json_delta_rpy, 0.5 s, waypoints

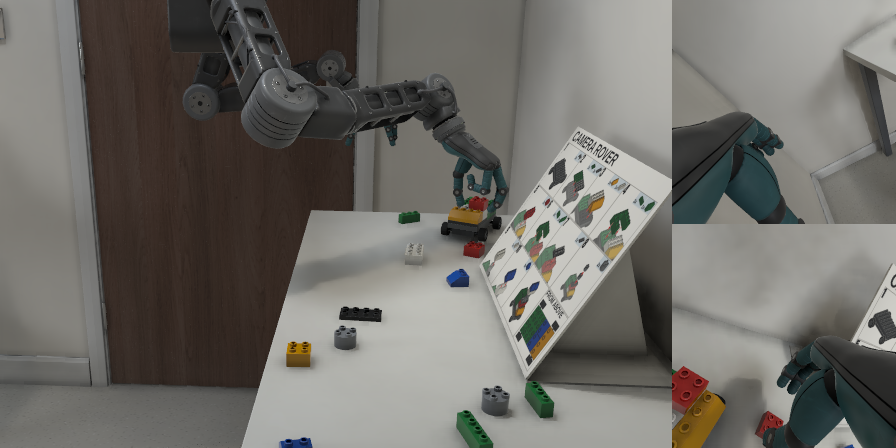R 512 -307 98, -1 0 -100, 84 -55 -1, 48, tips 15 15 124, 24 78 125, 7 79 125, -10 40 66. L 360 232 121, 1 0 -100, -100 0 -1, 96, tips 15 12 123, 21 -106 124, 4 -106 125, -13 -107 122. Base. Camera 158 -1616 449, 6 96 -29, 100 -6 1

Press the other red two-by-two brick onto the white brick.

{"right": {"position": {"x": -13.4, "y": -36.6, "z": -37.4}, "rotation": {"roll": 0.0, "pitch": 0.0, "yaw": -0.9}, "grip": 0.51, "thumb": {"thumb_x": -0.1, "thumb_y": 0.0, "thumb_z": -0.1}, "index": {"index_x": 0.0, "index_y": 0.8, "index_z": 0.0}, "middle": {"middle_x": 0.0, "middle_y": 0.9, "middle_z": -0.1}, "ring": {"ring_x": 0.0, "ring_y": 0.5, "ring_z": -0.5}}, "left": {"position": {"x": 0.4, "y": 0.3, "z": -0.2}, "rotation": {"roll": -0.3, "pitch": 0.3, "yaw": 0.0}}, "base": {"forward": -0.5, "left": 0.0, "turn_left": 0.0}}
